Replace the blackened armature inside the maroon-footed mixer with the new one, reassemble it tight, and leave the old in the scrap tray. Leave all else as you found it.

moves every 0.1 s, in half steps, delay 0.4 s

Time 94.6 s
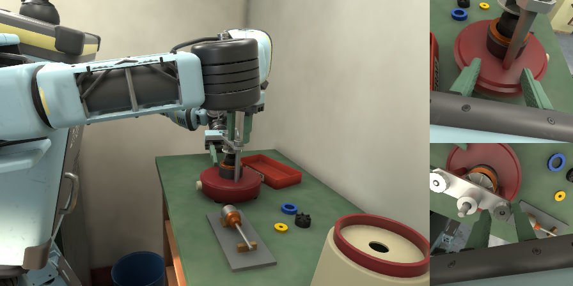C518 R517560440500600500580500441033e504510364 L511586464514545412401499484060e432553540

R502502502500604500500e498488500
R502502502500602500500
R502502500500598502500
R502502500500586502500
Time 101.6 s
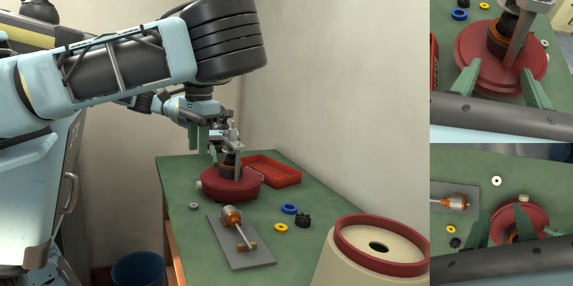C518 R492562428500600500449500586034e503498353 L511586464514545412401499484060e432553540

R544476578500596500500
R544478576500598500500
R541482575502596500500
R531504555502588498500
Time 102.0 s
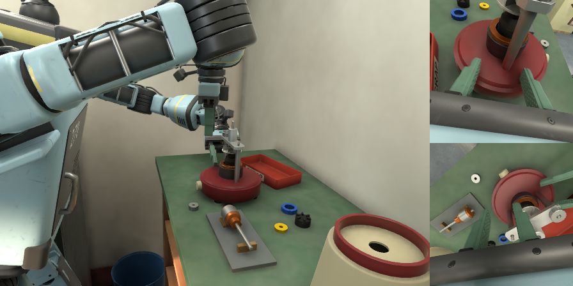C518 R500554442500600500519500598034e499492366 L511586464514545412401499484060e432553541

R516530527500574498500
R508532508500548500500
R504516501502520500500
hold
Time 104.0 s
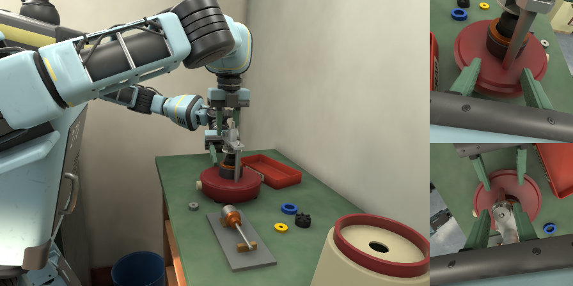C518 R511562462499600500598501521034e494496388 L511586464514545412401499484060e432553541

hold
hold
R500500500500474500500
R500500500500446500500
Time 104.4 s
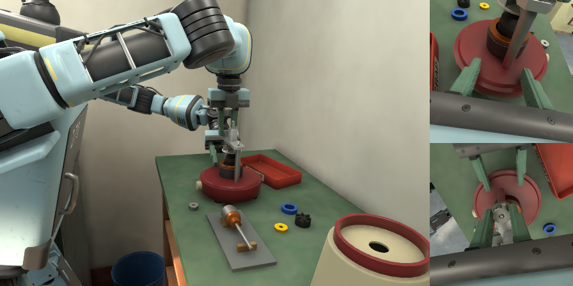C518 R511562462500600500598500521024e494496388 L511586464514545412401499484060e432553541

R500500500500420500500
R502500500500402500500
R502500500500394500500
R502500500500392500500
R502500502500392500500
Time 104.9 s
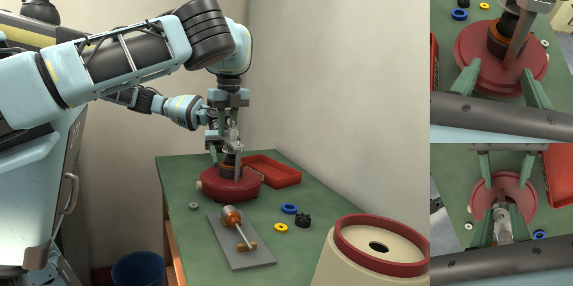C518 R511562462500600500589500545024e494497388 L511586464514545412401499484060e432553541

R502500502500394500500
R502500502500394500500
R502498502500392500500
R502498502500392500500
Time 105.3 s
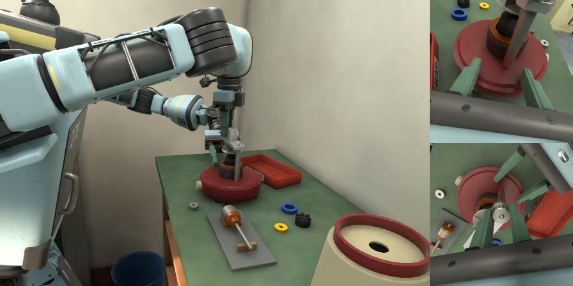C518 R511562462500600500531500595024e495500387 L511586464514545412401499484060e432553541

R503498503500392500500
R503498503500392500500
R501498504500392500500
R501498504500392500500
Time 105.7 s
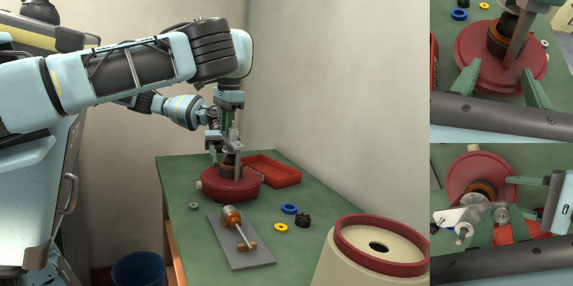C518 R511562461500600500454500589024e497504386 L511586464514545412401499484060e432553541

R501498504500392500500
R501498504500392500500
R501498504500394500500e500502502
R499498504500392500500
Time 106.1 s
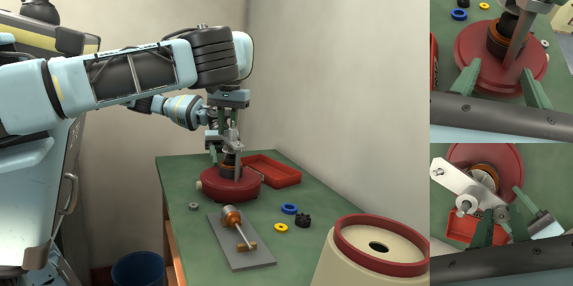C518 R511562461500600500404500530024e497506386 L511586464514545412401499484060e432553541

R499498504500392500500
R499498504500392502500
R499498504500392502500
R499498504500392500500
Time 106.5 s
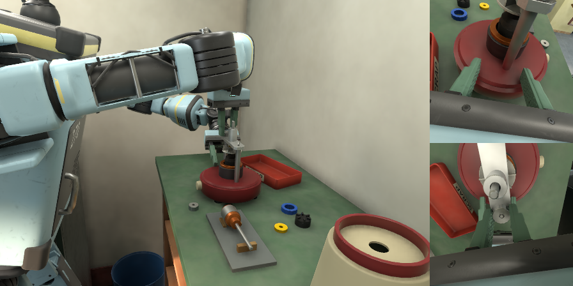C518 R511562461500600500412500453024e498508386 L511586464514545412401499484060e432553541

R498498502500392500500
R498498502500392502500
R498498502500392502500
R498498502500392500500
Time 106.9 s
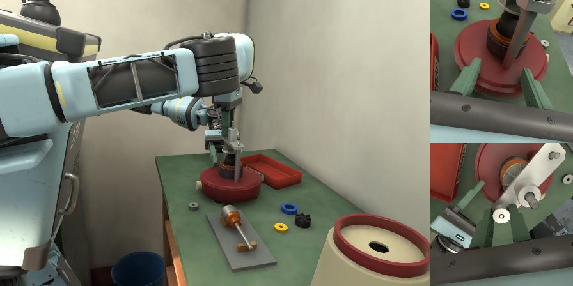C518 R511562461500600500472500404024e498510386 L511586464514545412401499484060e432553541

R498498502500394500500
R498498500500410500500
R498498500500432500500
R498498500500462500500
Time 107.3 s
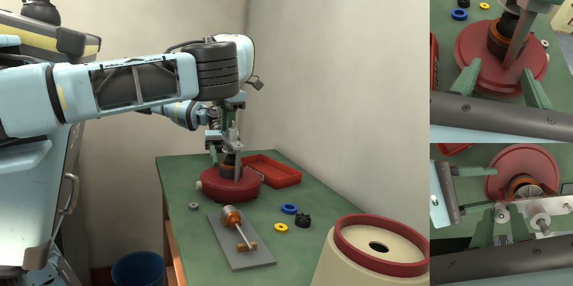C518 R511562462500600500549500413024e498511386 L511586464514545412401499483060e432553541

hold
hold
R498498500500500500510
R498498500500500500509
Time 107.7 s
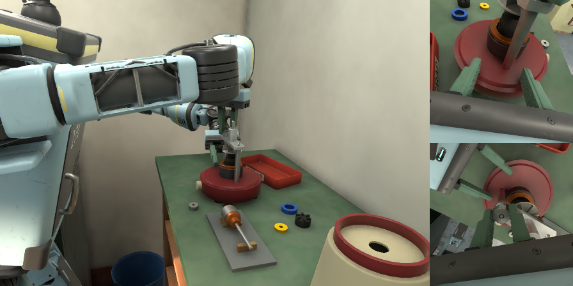C518 R511562462500600500589500455024e499512386 L511586464514545412401499484060e432553541

hold
hold
R504502501500506500500
R504502501500528500500
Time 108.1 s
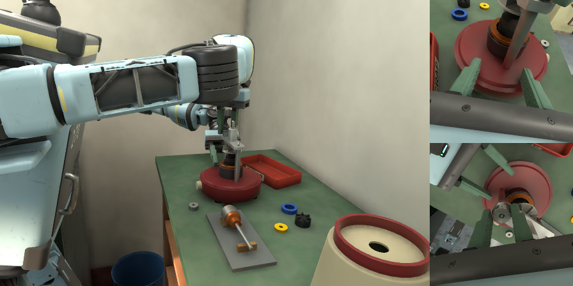C518 R511561462500600500591500458034e499513386 L511586464514545412401499484060e432553541

R502502500498554500500
R500502500498582502500e498490500
R502500502500602500500
R502500502500612500500
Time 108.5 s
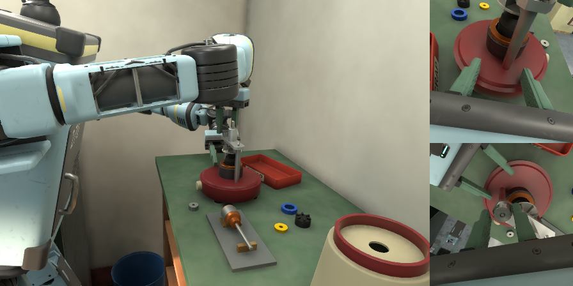C518 R511561462500600500589500454033e498512386 L511586464514545412401499483060e432553541

R500500502500612500500
R502500500500612500500
R502500500500614500500
R502502500500614500500
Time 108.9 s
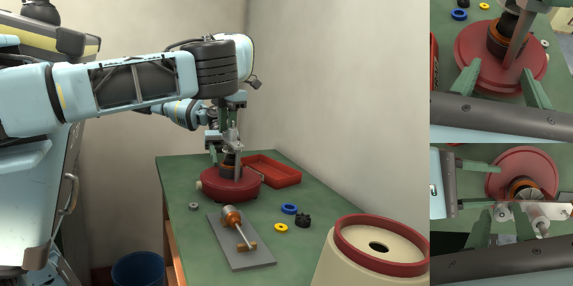C518 R511561462500600500544500410033e498511386 L511586464514545412401499484060e432553541

R502502502500612500500
R502500502500612500500
R500500502500614500500
R500500502500614500500
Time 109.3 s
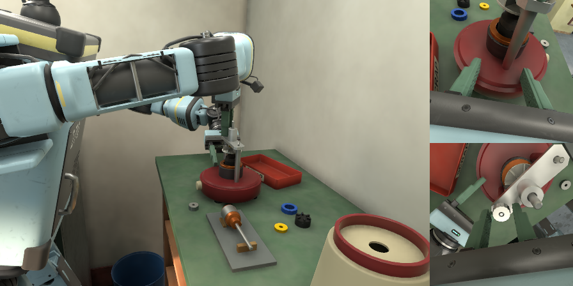C518 R511561462500600500463500407033e498509386 L511586464514545412401499484060e432553541

R502502500500614500500
R502502500500612500500e496484499
R502500500500612500500
R502498502500612500500
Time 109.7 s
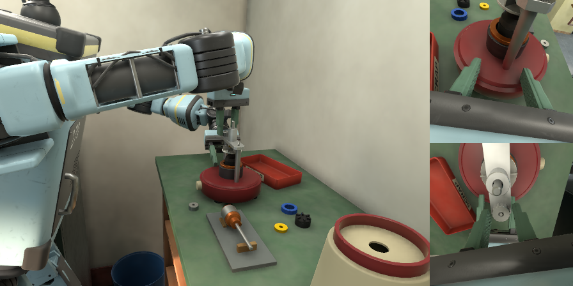C518 R511561462500600500406500465033e498508386 L511586464514545412401499484060e432553541

R500504502500614500500
R502502502500614500500
R502500502500612500500
R502500500500612500500
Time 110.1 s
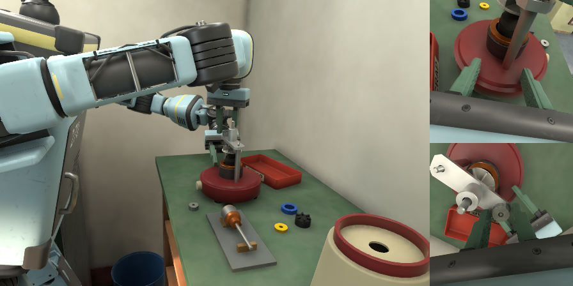C518 R511561462500600500411500546033e497505386 L511586464514545412401499484060e432553541

R500502500500614500500
R500502500500614500500
R502500502500612500500
R502500502500612502500e493480504
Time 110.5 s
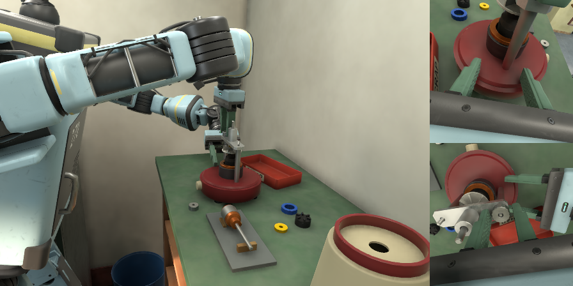C518 R511561462500600500475500597033e496503386 L511586464514545412401499484060e432553540

R502502502500610502500
R502500500498594500500
R500500502498572500467
R502500502500540500500
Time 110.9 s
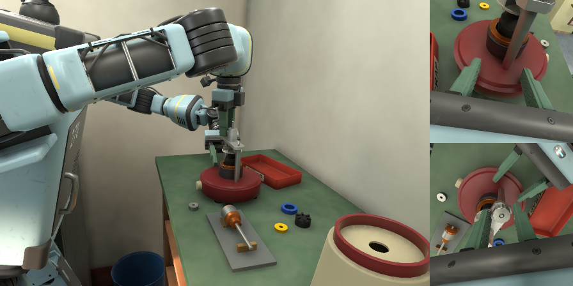C518 R511561462500600500555500584033e496500387 L511586464514545412401499484060e432553540

R502502500500514500500
hold
R502500500500494500500
R502500500500472500500
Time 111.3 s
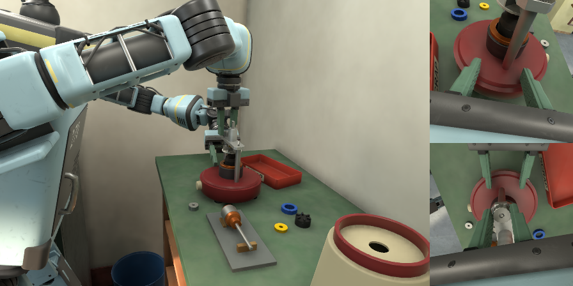C518 R511561462500600500593500536025e494497388 L511586464514545412401499484060e432553541

R502500500500446500500
R502500500500418500500
R502500500500398500500
R502500500500388500500
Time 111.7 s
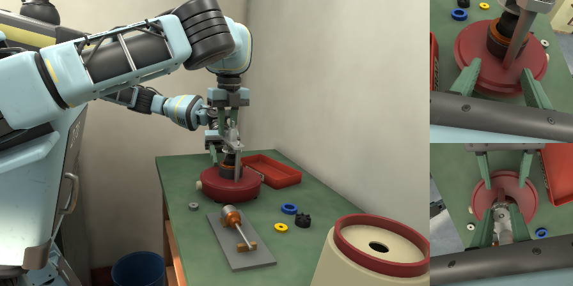C518 R511561462500600500593500537024e494497388 L511586464514545412401499484060e432553541

R502500500500386500500
R502500502500388500500
R502500502500388500500
R502500502500386500500
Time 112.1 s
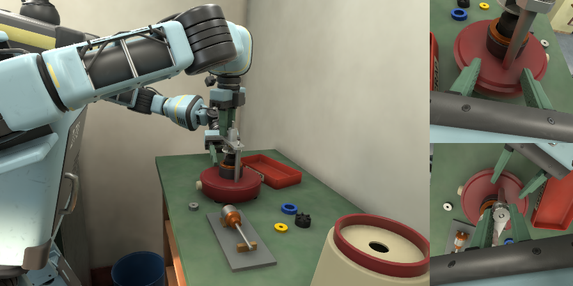C518 R511561462500600500553500585024e495499387 L511586464514545412401499484060e432553541

R502500502500386500500
R503500503500388500500
R503500503500388500500
R501500504500388500500
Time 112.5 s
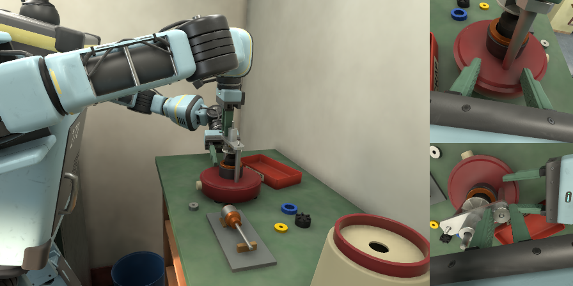C518 R511561462500600500472500596024e496503387 L511586464514545412401499484060e432553541

R501500504500386500500
R501500504500386500500
R501500504500386500500
R499500504500386500500
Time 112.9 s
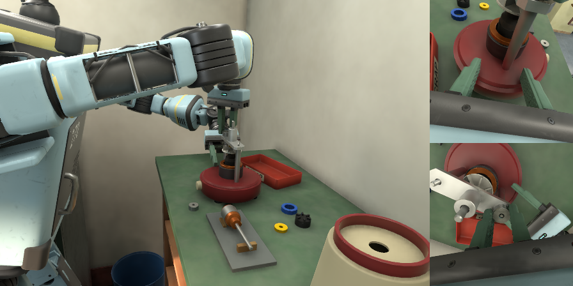C518 R511561461500600500410500544024e497506386 L511586464514545412401499484060e432553541

R499500504500386500500
R499500504500388500500
R499500504500388500500
R499500504500386500500e498500502
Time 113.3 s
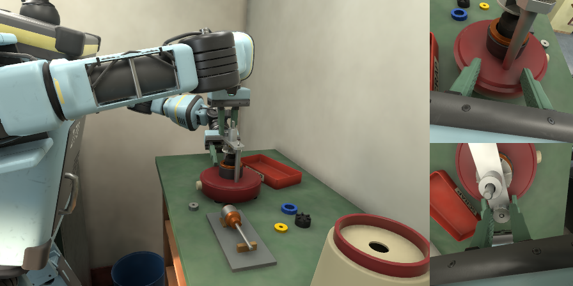C518 R511561461500600500407500463024e498508386 L511586464514545412401499484060e432553541

R498500502500386500500
R497500503500386500500
R497500503500386500500
R498500502500386500500
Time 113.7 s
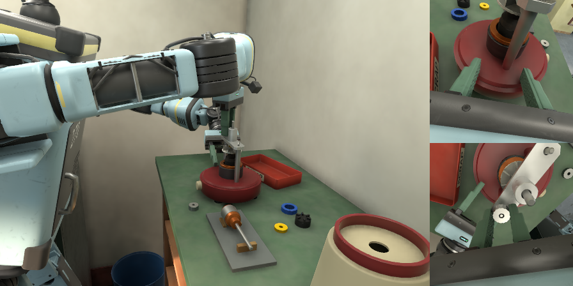C518 R511561461500600500465500406024e498510386 L511586464514545412401499484060e432553541

R498500502500390500500
R498500500500406500500
R498500500500428500500
R498500500500460500500
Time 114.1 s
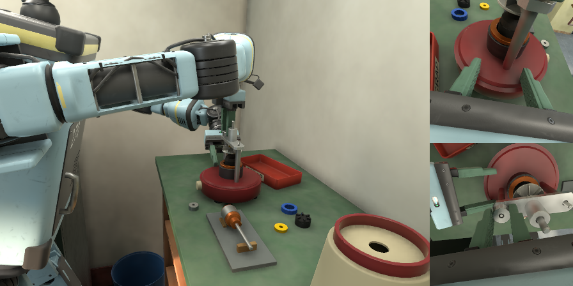C518 R511561462500600500546500411024e498511386 L511586464514545412401499484060e432553541

R498500500500486500500
hold
hold
R498500500500500500510
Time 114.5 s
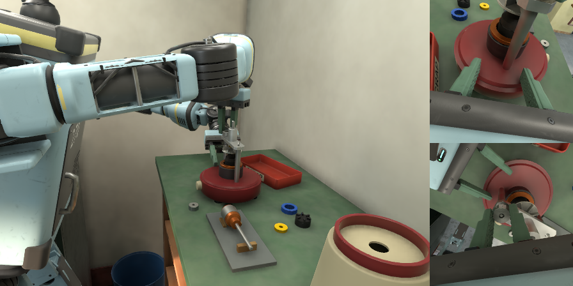C518 R511561462500600500589500455024e498512386 L511586464514545412401499484060e432553541

R498500500500500500509
hold
hold
R504502501500516500500
R504502501500540500500
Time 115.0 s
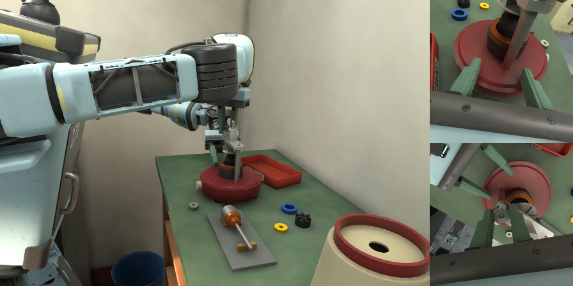C518 R511561462500600500590500457024e498512386 L511586464514545412401499484060e432553541

R502500500500568500500
R500500500500594502500
R500500500500608502500
R502502502500612500500
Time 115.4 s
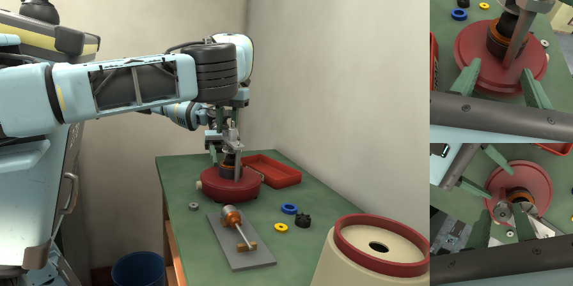C518 R511561462500600500589500454033e498512386 L511586464514545412401499484060e432553541

R502502502498614500500
R500500502500614500500e498488500
R502500502500614500500
R502500500500612500500
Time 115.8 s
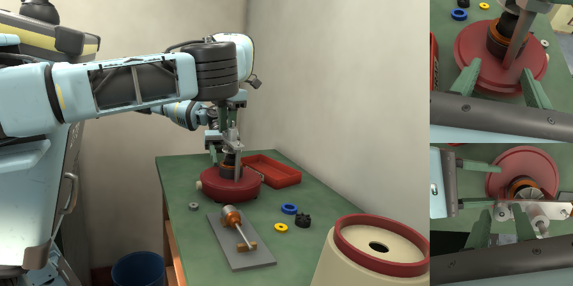C518 R511561462500600500544500410033e498511386 L511586464514545412401499484060e432553541

R502502500500612500500
R502502500500614500500
R502500502500614500500
R500500502500612500500
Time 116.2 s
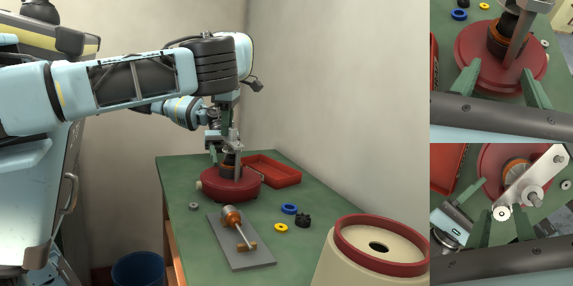C518 R511561462500600500463500407033e498509386 L511586464514545412401499484060e432553541

R500500502500612500500e496484501
R502502500500614500500
R502500502500614500500
R502502502500612500500
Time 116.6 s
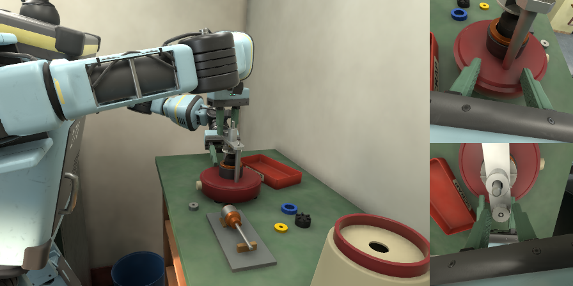C518 R511561462500600500406500466033e498508386 L511586464514545412401499484060e432553541

R502502502500612500500
R500502500500614500500
R500500500500614500500
R502500500500612500500
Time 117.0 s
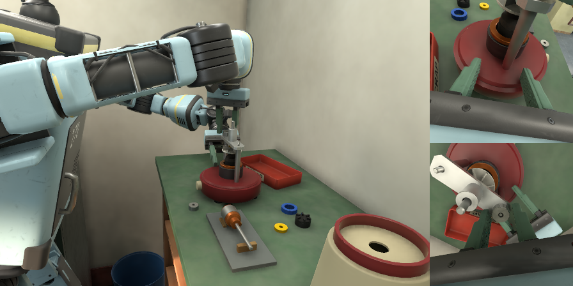C518 R511561462500600500411500547033e497505386 L511586464514545412401499484060e432553541

R502502502500612500500
R502502502500614500500
R502500502500614500500e493480504
R500500500500612500500
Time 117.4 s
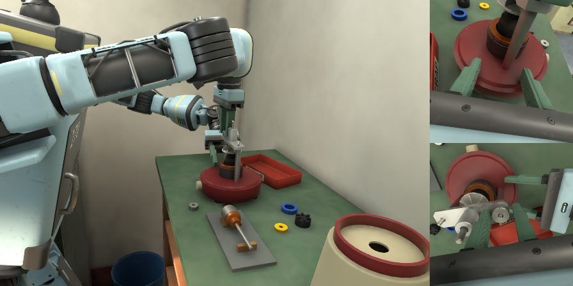C518 R511561462500600500475500597033e496503387 L511586464514545412401499484060e432553541

R500500500500602500500
R502502502500584502500
R502502502500556502467
R502502500500526500500
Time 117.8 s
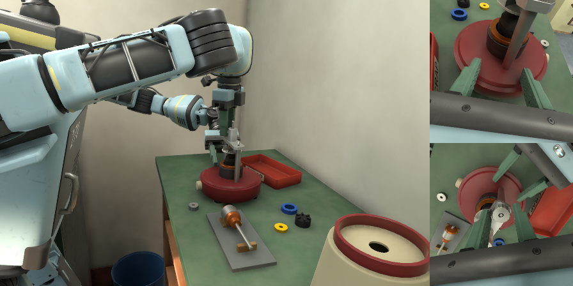C518 R511561462500600500555500583033e495500387 L511586464514545412401499484060e432553541

R500500500
hold
R500500500500484500500
R500500500500460500500
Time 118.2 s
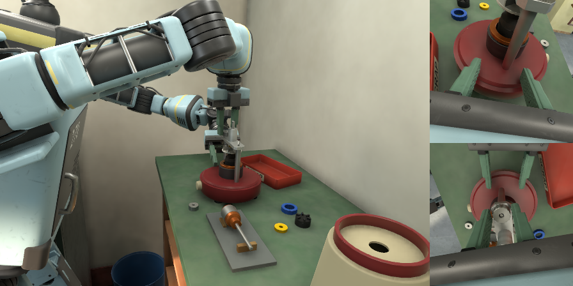C518 R511561462500600500593500536025e494497387 L511586464514545412401499484060e432553541

R500500500500430500500
R500500500500404500500
R500500500500390500500
R502500502500388500500
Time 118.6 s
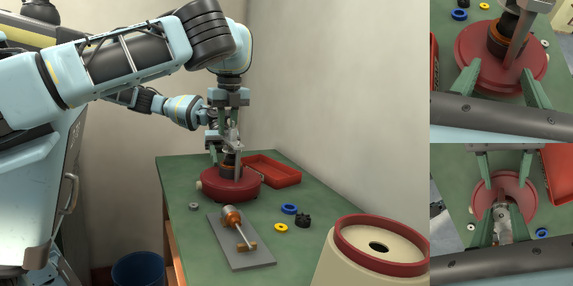C518 R511561462500600500593500537024e494497387 L511586464514545412401499484060e432553541

R502500502500388500500
R502500502500386500500
R502498502500386500500
R502498502500388500500
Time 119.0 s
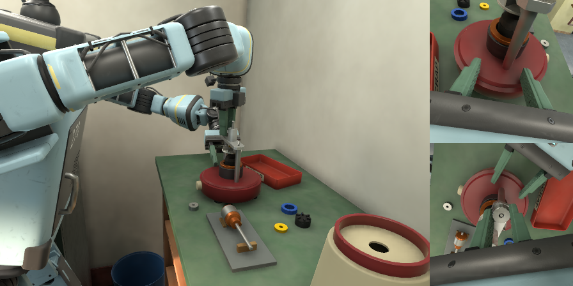C518 R511561462499600500552500585024e495500387 L511586464514545412401499484060e432553541

R500498502500388500500
R500498502502388500500
R501498504502386500500
R501498504500386500500
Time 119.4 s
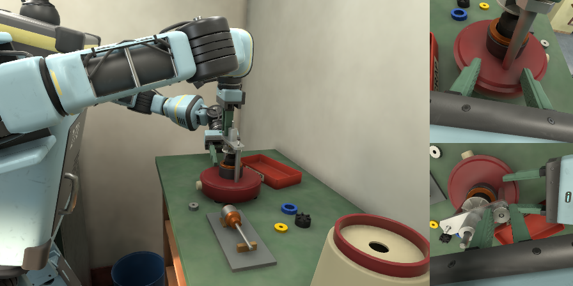C518 R511561462499600500472500596024e497504386 L511586464514545412401499484060e432553541

R501498504500386500500
R501498504502388502500e502504500
R501498504500386502500
R499498504500386500500
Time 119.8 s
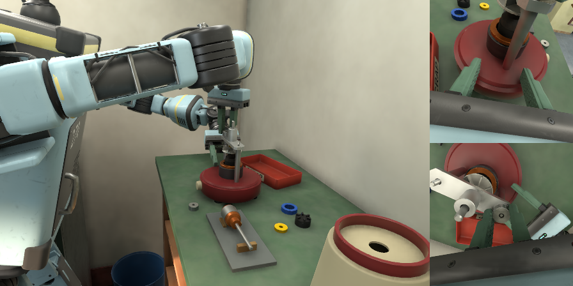C518 R511561461500600500410500544024e497506386 L511586464514545412401499484060e432553541

R499498504502386502500
R499498504500386502500
R498498502500388500500
R498498502500388502500
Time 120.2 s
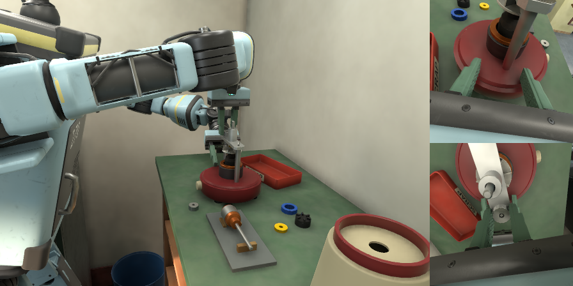C518 R511561461500600499407500463024e498508386 L511586464514545412401499484060e432553541

R498498502500386502500
R498496502500386500500
R498494502500386500500
R498492502500386502500
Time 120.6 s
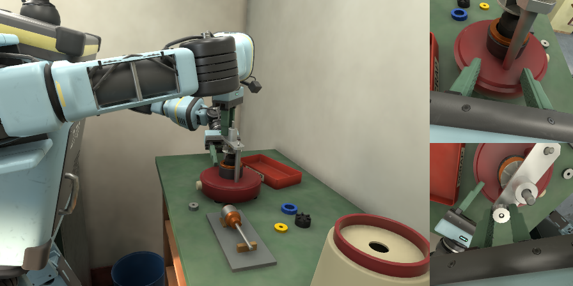C518 R511561461500600500465500406024e498510386 L511586464514545412401499484060e432553541

R498490502500398500500
R498490502500416500500
R498490500500444500500
R498490500500474500500
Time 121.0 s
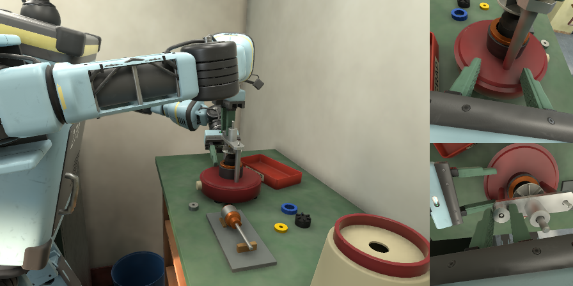C518 R511561462500600500546500411024e498511386 L511586464514545412401499484060e432553541

hold
hold
R500490500500500500510
R500490500500500500509
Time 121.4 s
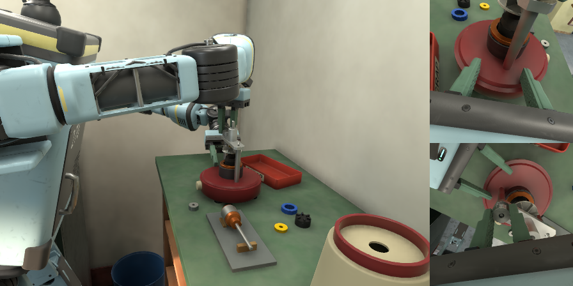C518 R511561462500600500589500455024e498512386 L511586464514545412401499484060e432553541

R500492500
hold
R502504502500506502500
R502504502500526502500
